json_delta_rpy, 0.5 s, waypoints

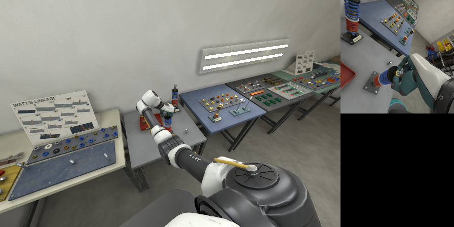R 556 -337 243, 0 0 -100, -18 -98 0, 7, tips 19 31 106, 18 62 109, 6 45 63, -10 43 56, -22 42 51. Base. Head -32 43. Camera 64 -48 806, 62 -39 -68, -53 -85 0

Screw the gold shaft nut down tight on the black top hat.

{"arm": {"position": {"x": 0.0, "y": -0.8, "z": -0.4}, "rotation": {"roll": 0.3, "pitch": -0.4, "yaw": 45.6}, "grip": 0.16, "thumb": {"thumb_x": -1.7, "thumb_y": -5.4, "thumb_z": 0.2}, "index": {"index_x": -1.0, "index_y": 7.0, "index_z": -1.0}, "middle": {"middle_x": 0.0, "middle_y": -0.8, "middle_z": 10.0}, "ring": {"ring_x": 0.2, "ring_y": -1.8, "ring_z": 6.0}, "little": {"little_x": 1.0, "little_y": -2.4, "little_z": 6.7}}, "base": {"forward": -0.2, "left": -0.1, "turn_left": 0.0}, "head": {"pan": 0.1, "tilt": 0.0}}
